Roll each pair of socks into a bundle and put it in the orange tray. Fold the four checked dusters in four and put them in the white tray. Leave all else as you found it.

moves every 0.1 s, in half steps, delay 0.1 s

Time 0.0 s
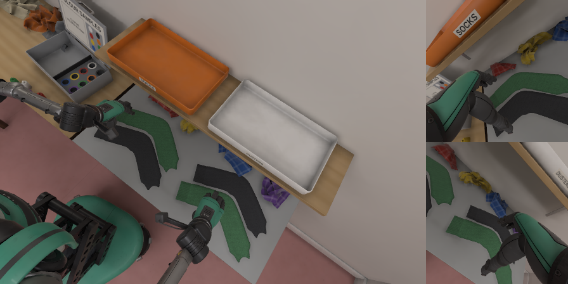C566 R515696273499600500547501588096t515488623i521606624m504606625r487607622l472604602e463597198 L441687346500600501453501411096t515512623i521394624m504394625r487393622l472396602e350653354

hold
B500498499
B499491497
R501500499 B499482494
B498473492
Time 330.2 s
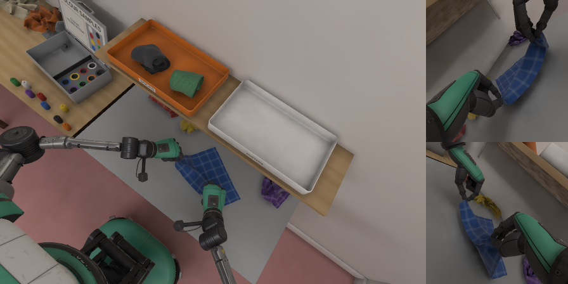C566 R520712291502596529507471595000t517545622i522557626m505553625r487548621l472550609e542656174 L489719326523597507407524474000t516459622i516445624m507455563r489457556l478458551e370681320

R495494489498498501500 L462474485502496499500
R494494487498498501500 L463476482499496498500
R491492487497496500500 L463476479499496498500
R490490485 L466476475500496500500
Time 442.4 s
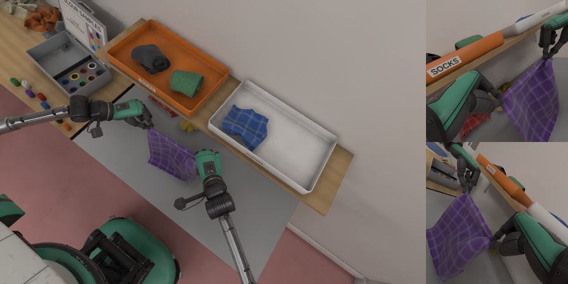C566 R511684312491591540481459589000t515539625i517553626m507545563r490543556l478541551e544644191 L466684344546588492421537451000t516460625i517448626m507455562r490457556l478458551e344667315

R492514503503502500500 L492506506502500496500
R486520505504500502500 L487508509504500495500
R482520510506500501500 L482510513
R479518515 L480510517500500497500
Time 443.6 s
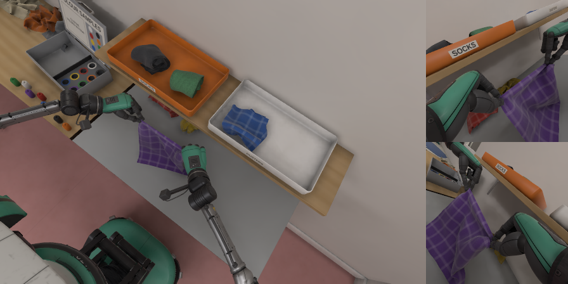C566 R499692321491590543482456588000t515539625i517553626m507545563r490543556l478541551e543651202 L456688354550587494423541452000t516460625i517448626m507455562r490457556l478458551e336662311

hold
hold
R502498499
hold
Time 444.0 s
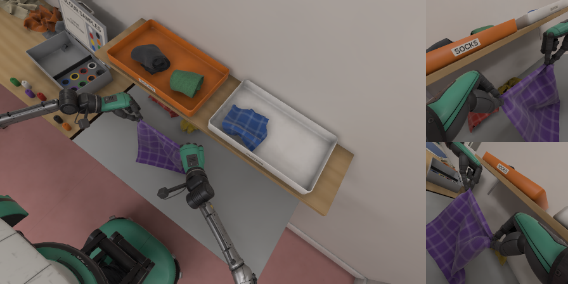C566 R498693322491590543482456588000t515539625i517553626m507545563r490543556l478541551e543651203 L455689355550587494423541452000t516460625i517448626m507455562r490457556l478458551e336663311

hold
L498500501
hold
R505502507503500500500 L500502500500496500500
R508504514508500501500 L500506500500494500500
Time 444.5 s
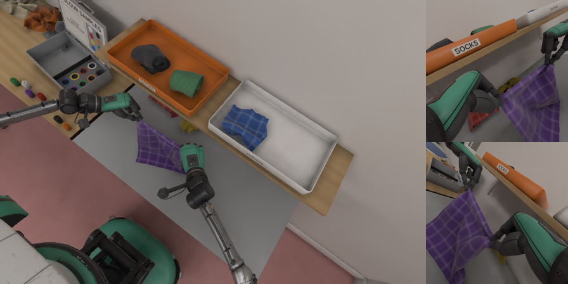C566 R498693322491590543482456588000t515539625i517553626m507545563r490543556l478541551e543651203 L455689355550587494423541452000t516460625i517448626m507455562r490457556l478458551e336663311

R510506522511502502500 L500510500500490500500
R514510527514502502500 L498514501501488502500
R516510530517502503500 L500516503501486502500
R516512530517504503500 L501516502500488500500
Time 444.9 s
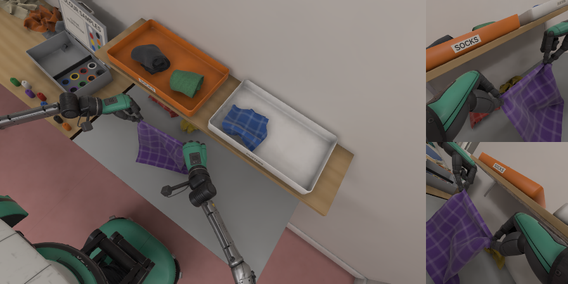C566 R501694326491586550483449585000t515539625i517553626m507545563r490543556l478541551e543655204 L455691355549587498426541447000t516460625i517448626m507455562r490457556l478458551e335662310

R516514530514502502500 L501514502500490500500
R513516530510500503500 L501514504500490500500
R513516530508500501500 L502514506500490500500
R513516530508500501500 L502516506500490500500
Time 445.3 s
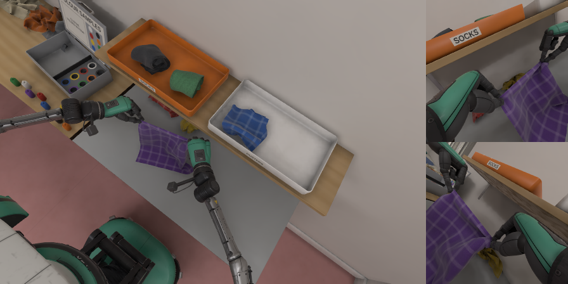C566 R504697333489581558486441580000t515539625i517553626m507545563r490543556l478541551e541663207 L455694356549587502431541441000t516460625i517448626m507455562r490457556l478458551e335663310

R513516530508502501500 L500516507500490500500
R513518530507502500500 L500516507502492499500
R513518530507500500500 L501518509502492499500
R512520528506500501500 L502522510500494500500
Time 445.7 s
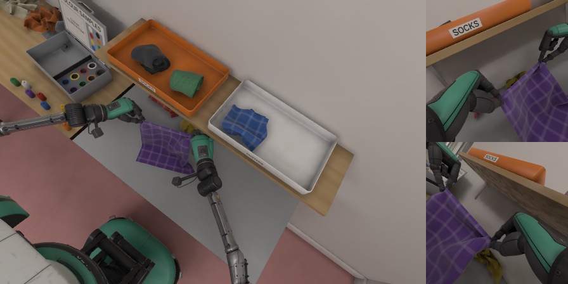C566 R507701340489577562486437576000t515539625i517553626m507545563r490543556l478541551e538669211 L455698358549587505435541436000t516460625i517448626m507455562r490457556l478458551e336665310

R508524526 L504526512
R507526524 L503528515
R506528523 L503528518
R508528521 L503528518
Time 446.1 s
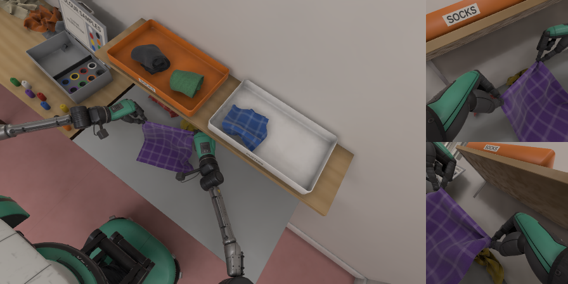C566 R509706346489576564487435575000t515539625i517553626m507545563r490543556l478541551e536672216 L456704360549587507436541435000t516460625i517448626m507455562r490457556l478458551e338669310

R505526518 L505524514
R505520514 L502520510
R503510508 L500512507
hold
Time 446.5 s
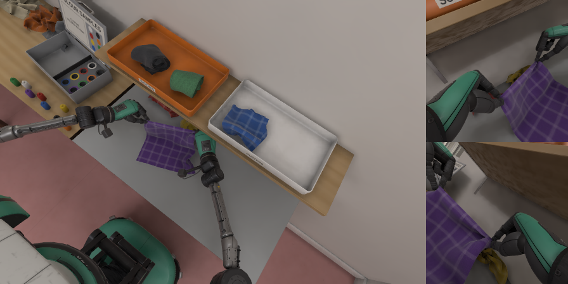C566 R510712350489576564487435575000t515539625i517553626m507545563r490543556l478541551e533674220 L457709364549587507436541435000t516460625i517448626m507455562r490457556l478458551e340672311

R500500500
hold
hold
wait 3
R498500494497498495500 L498502494501496502500
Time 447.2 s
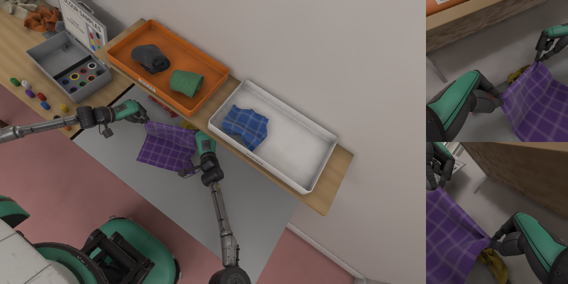C566 R510712351489576564487435575000t515539625i517553626m507545563r490543556l478541551e533675221 L457710364549587507436541435000t516460625i517448626m507455562r490457556l478458551e340672311

R496502488491498491500 L496506488503494500500
R497504482488496489500 L496510481504492499500e490504490
R494506477485496486500 L494510477504490499500
R493508476484496484500 L492512474506488501500
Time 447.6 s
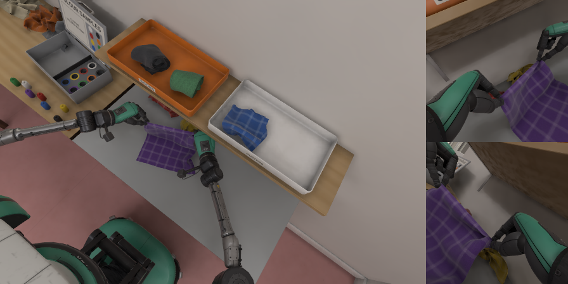C566 R510713348492580560482440578000t515539625i517553626m507545563r490543556l478541551e534670221 L457711362549587510439542433000t516460625i517448626m507455562r490457556l478458551e339673310

R490514472486494483500 L492516471507490500500
R494514470487494482500 L493518469506492498500
R493518469489496481500 L491520467506492498500
R491518467489496481500 L490522465506490498500
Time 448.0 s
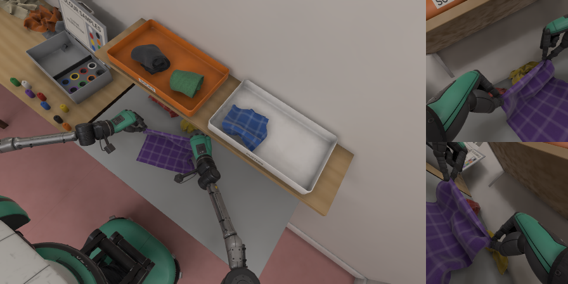C566 R508716342500586551472451582000t515539625i517553626m507545563r490543556l478541551e537661221 L455715356548586518444545431000t516460625i517448626m507455562r490457556l478458551e337677306

R490520468489494481500 L490522465508490497500
R492520471491494480500 L490524468508492497500
R492524471493494480500e503486498 L491526470506494498500
R492526474495494482500e502492499 L492528471506494498500
